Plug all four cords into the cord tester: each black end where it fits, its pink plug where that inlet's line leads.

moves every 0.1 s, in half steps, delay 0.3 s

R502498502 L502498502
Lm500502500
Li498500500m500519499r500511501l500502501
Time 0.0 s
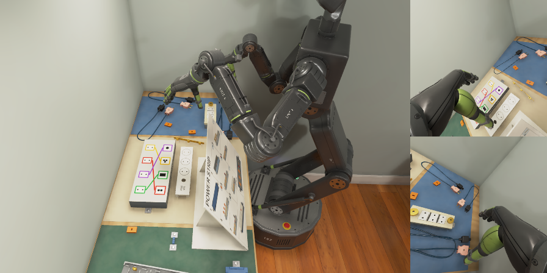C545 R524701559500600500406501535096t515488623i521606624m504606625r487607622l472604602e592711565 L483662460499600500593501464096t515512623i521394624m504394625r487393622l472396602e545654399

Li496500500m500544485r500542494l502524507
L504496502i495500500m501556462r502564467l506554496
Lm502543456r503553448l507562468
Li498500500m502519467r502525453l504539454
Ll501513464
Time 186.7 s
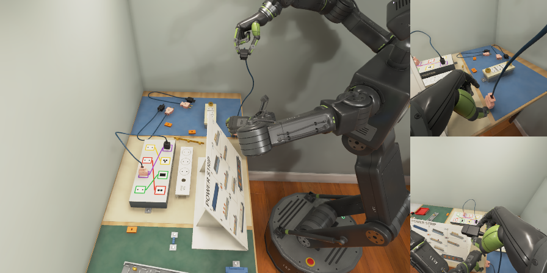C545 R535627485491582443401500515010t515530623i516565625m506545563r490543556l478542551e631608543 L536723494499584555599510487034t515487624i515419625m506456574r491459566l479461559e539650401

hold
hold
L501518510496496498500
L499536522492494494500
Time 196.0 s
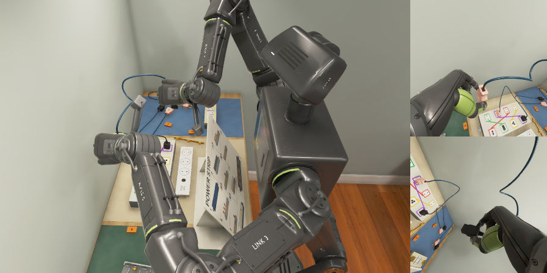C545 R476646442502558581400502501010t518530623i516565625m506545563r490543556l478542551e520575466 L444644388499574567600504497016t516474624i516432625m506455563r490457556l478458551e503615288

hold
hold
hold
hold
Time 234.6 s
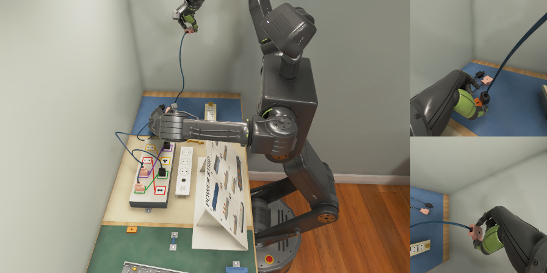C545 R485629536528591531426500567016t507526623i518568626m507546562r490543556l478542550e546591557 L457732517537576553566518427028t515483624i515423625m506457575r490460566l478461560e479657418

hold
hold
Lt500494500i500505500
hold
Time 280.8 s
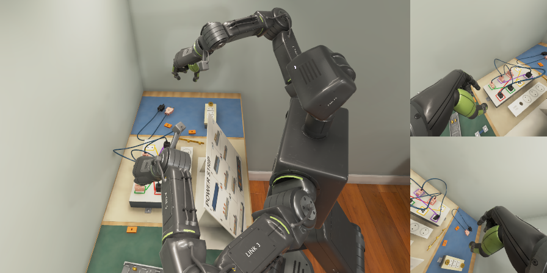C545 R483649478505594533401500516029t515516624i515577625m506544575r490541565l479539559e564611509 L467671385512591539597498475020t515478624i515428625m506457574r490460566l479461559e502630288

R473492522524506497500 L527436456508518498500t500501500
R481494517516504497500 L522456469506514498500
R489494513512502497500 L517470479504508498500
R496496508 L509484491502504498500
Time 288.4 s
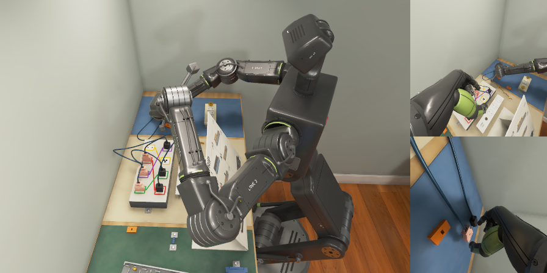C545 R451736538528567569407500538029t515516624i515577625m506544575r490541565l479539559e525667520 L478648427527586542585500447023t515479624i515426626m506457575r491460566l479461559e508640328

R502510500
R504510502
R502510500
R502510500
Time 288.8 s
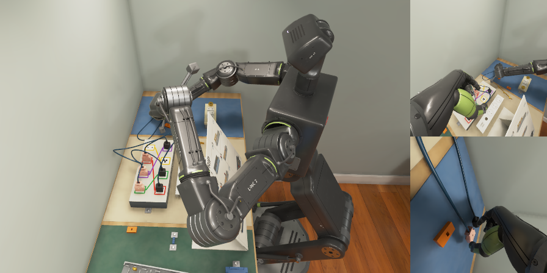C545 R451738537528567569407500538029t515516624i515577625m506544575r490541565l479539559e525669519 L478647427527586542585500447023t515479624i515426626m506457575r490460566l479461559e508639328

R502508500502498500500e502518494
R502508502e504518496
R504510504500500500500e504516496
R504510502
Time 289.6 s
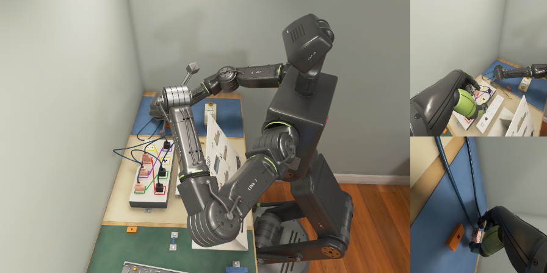C545 R451743537528567569407500537029t515516624i515577625m506544575r490541565l479539559e526675517 L478647427527586542585500447023t515479624i515426626m506457575r491460566l479461559e508639328

R504496502t502500501
hold
hold
Rt501500500
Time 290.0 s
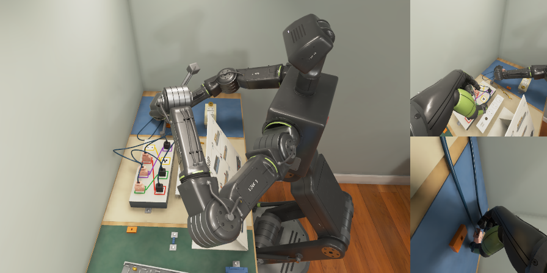C545 R451744537528567569407500537029t514517624i515578625m506544575r490541565l479539559e526676516 L478647427527586543585500447023t515479624i515426626m506457575r491460566l479461559e508639328

hold
R504498506
R509498517t501499500
R514498527e514508527
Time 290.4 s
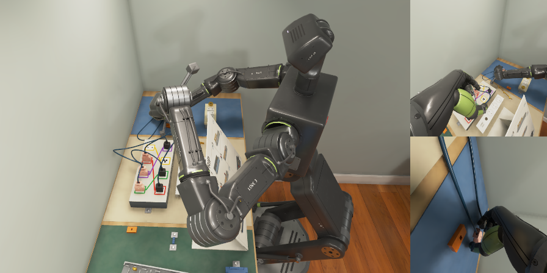C545 R451743537528567569407500537029t514517625i515577625m506544575r490541565l479539559e526675517 L478648427527586542585500447023t515479624i515426626m506457575r490460566l479461559e508639328

R514498529t501499500
R514498525
hold
R504498506t501505500i500495500
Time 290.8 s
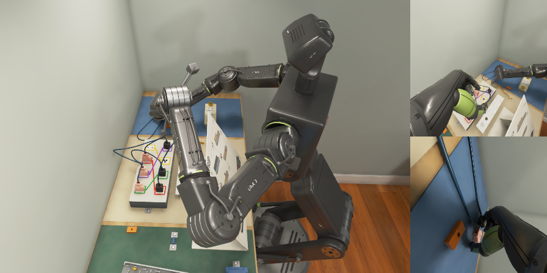C545 R452743540528567569407500537029t515516624i515577625m506544575r490541565l479539559e528676520 L478648427527586542585500447023t515479624i515426626m506457575r490460566l479461559e508639328

Rt500505500
hold
Rt501505500i500495500
Ri500495500
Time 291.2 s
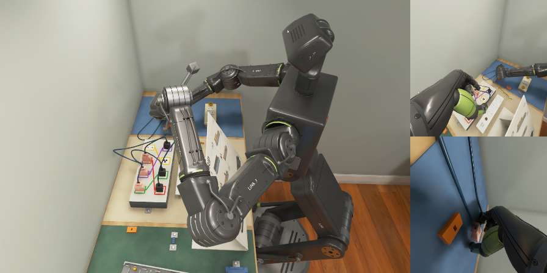C545 R454743543528567569407500537029t515516624i515577625m506544575r490541565l479539559e529676523 L478647427527586542585500447023t515479624i515426626m506457575r491460566l479461559e509639328

Rt501504500i500495500
Rt501505500i500495500
Ri500495500
Ri500496499
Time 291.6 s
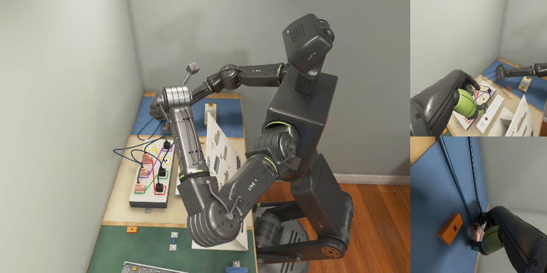C545 R454743543528567569407500537021t515521625i515571626m506544574r490541565l479539559e529676523 L478648427527586542585500447023t515479624i515426626m506457575r491460566l479461559e509639328

Rt502520495i503481494m500500498r500500499l500500498
Rt503531489i504470488m500500497r500500497
Rt503526492i504477492m500500497l501500497
Rt502520494i502481494m500500497r500500497
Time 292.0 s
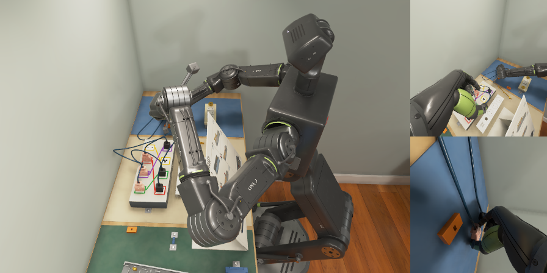C545 R454743543528567569407500537018t515522625i515568626m506544574r490541565l479539559e529676523 L478648427527586542585500447023t515479624i515426626m506457575r490460566l479461559e509639328

R502498500t502520494i502480493m500500497r500500497l501501498
Rt502523493i502477492m500500497l501501498
Rt502520495i503480494m500500497r500500497l500500498
Ri503481494m500500497l500500498
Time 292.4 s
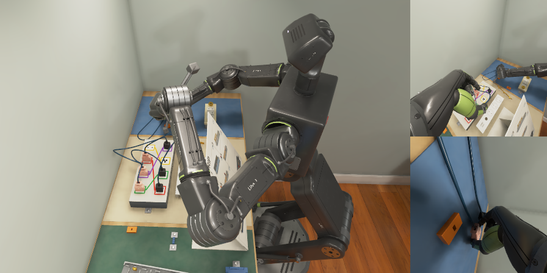C545 R454743543528567569407500537016t515524624i516567625m506544571r490541562l479539556e529676523 L478647427527586542585500447023t515479624i515426626m506457575r491460566l479461559e508639328

R502490502m500500497r500501497l500500498 Lt500504500i500497500
R504472502m500500497l500501498
R504452502 L504498504t500503500
R506430502m500501497r499501498l500501498 L502500508
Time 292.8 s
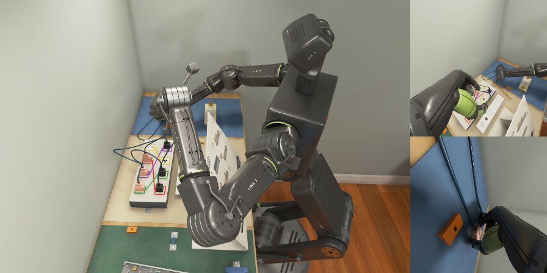C545 R454743543528567569407500537017t514524624i515567625m507544567r490541559l479540554e529676523 L478648427527586542585500447023t515479624i515426626m506457575r490460566l479461559e509639328

R508412502498500502500 L503504516
R512394503496500502500t502521494i503480494l500501499e511434541 L502512530502500500500
R516382503t503526492i504476491r500501499e514426539 L499520548504502498500
R520376505496502500500t503530490i505472489e516428535 L496532568504502498500
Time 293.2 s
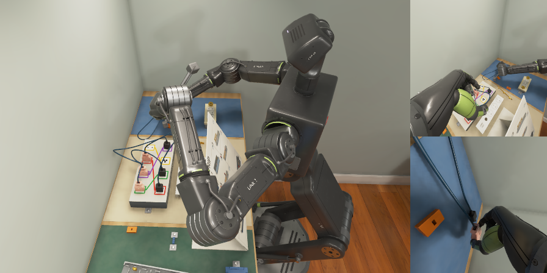C545 R454732543527567569407500537017t514524624i515567625m507544564r490542557l478541552e530671528 L478648428527586543585500447028t515483624i515424626m506457575r491460566l479461559e508639328

R524378505492502502500t504534488i506468487e520434535 L495542584504502498500
R528384506492502502500t505538485i507465484e528434534 L496550596506502498500
R531390508492502502500t505541482i507462481 L496556604508502496500
R533400508492502502500 L496560606508500496500
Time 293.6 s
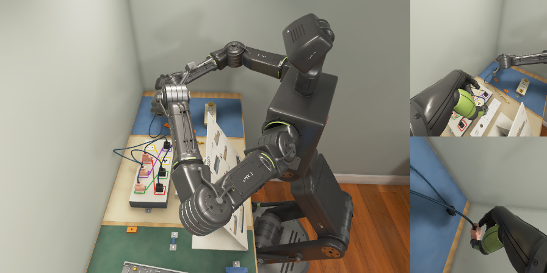C545 R457708544527569567407500537017t514524624i515567625m507545563r490543556l478542551e533656537 L477653440529585544584500445028t515483624i515424626m506457575r490460566l479461559e504635333

R534406506492500502500t505541482i507461481 L494560607508500498500e443474588
R534414506490500503500t505537485i506464483 L494562605508502498500e446480595
R537416508490502503500t504532488i504468486 L494564603506502498500
R539418510490502505500t504524492i503475491m500501499r500501499l500501499 L494566601506500498500
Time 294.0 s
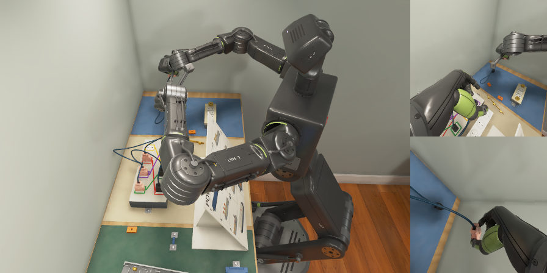C545 R463685545525574563407499538016t514525624i516567625m507545563r490543556l478542551e539643544 L476666462533582547583499444028t515483624i515424626m506457575r491460566l479461559e493628347

R541420510490502505500t503519495i502481494 L494568601508500498500
R545418509488502505500 L496570598508502496500
R551416509486500505500l500499500e541464520 L496574594508502496500
R559412512484502505500e547464521 L493580589506500498500
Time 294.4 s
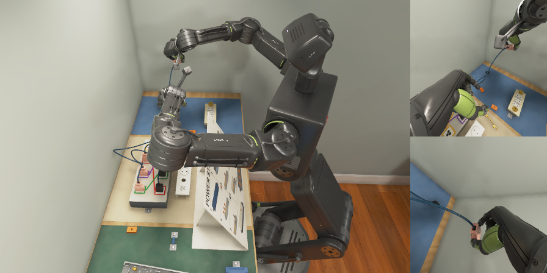C545 R470668547523579557408499538017t514524624i516567625m507545562r490543555l478542550e546635549 L474680484536579550582499443028t515483624i515424626m506457575r491460566l479461559e482626368

R565410512484502507500e551466521 L495582576506500500500
R565412514484502507500t502522494i503480494m500499501r500500501 L497572554504500500500
R563422512484502507500t502521494i503481494 L498558532
R555438509484502505500t502522494i503480494e549472513 L497534514502498500500
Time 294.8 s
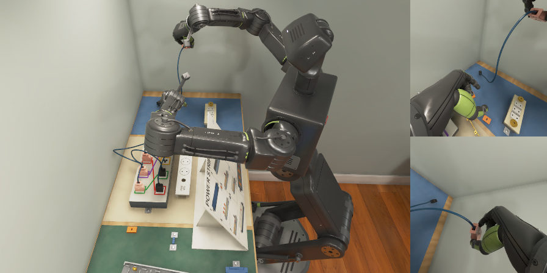C545 R481650549521585548408500540018t515524624i515567625m507546562r490544555l477542550e556628554 L473696504539576552581499441028t515483624i515424626m506457575r490460566l479461559e475637388

R542454505488500505500t502521494i503481494e543474507 L498516502
R528470502492500502500
R518484501
R508492500498502500500
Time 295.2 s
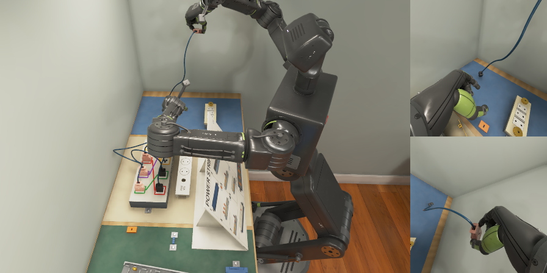C545 R493636551517591538409500541017t515524624i515567625m507545563r490544556l477542550e567622558 L472707510540575554581500441028t515483624i515424626m506457575r491460566l479461559e473649397

R502496498
hold
hold
hold
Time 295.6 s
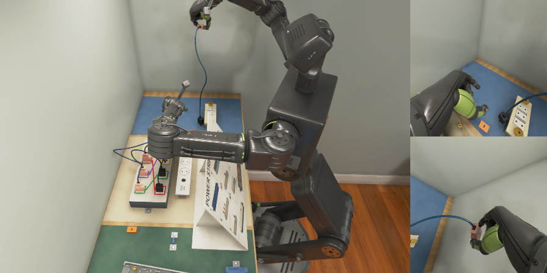C545 R496633552516592535409500541017t515524624i515567625m507545563r490544556l477542550e571620559 L472708510539575554581500441028t515483624i515424626m506457575r490460566l479461559e473650397

hold
R502498496 L502498496
R500498494 L502498494
hold
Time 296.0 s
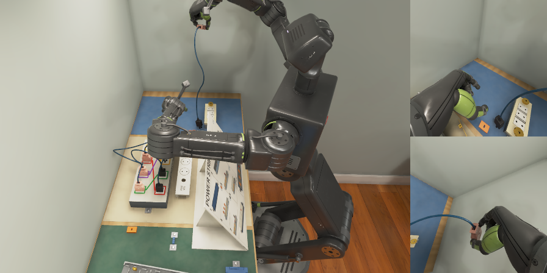C545 R496633552516592535409500541017t515524624i515567625m507545563r490544556l477542550e571620559 L472707510539575554581500441028t515483624i515424626m506457575r490460566l479461559e473650397

hold
hold
hold
hold
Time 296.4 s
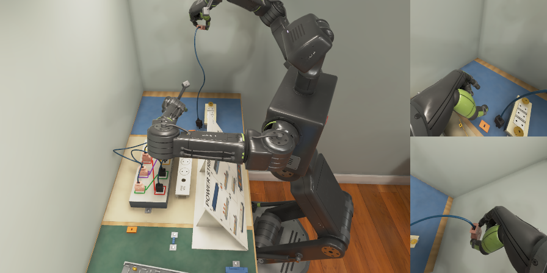C545 R496633551516592536409500541017t515524624i515567625m507545563r490544556l477542550e571620558 L472707510539575554581500441028t515483624i515424626m506457575r490460566l479461559e473650396

Rt501520495
hold
hold
R498494500
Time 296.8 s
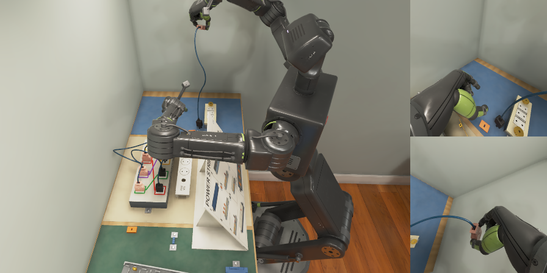C545 R496633551516592535409500541017t515524624i515567625m507545563r490544556l477542550e571620558 L472708510539575554581500441028t515483624i515424626m506457575r490460566l479461559e473650396

R494490504
R487490509
R481490513
R475494518
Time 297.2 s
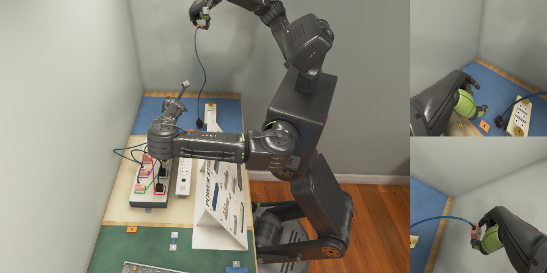C545 R495633552516592535409500541017t514524624i515567625m507545563r490544556l477542550e571620558 L472707510539575554581500441028t515483624i515424626m506457575r490460566l479461559e473650396

R473494520
R473496522
R475498520
R477498517
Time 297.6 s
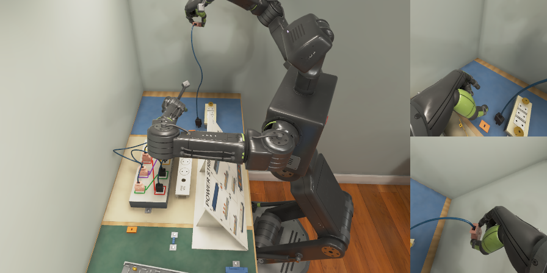C545 R490632556516592535409501541017t514524624i515567625m507545563r490544556l477542550e568620557 L472707510539575554581500441028t515483624i515424626m506457575r491460566l479461559e473650396

R481500515
R487502509
R492504504
R498504500
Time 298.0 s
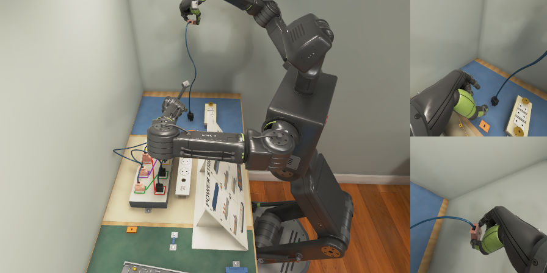C545 R485631560517592535409501541017t514524624i515567625m507545563r490544556l477542550e565620555 L472708510539575554581500441028t515483624i515424626m506457575r490460566l479461559e473650396

R502502498500500502500
R502500498
hold
hold
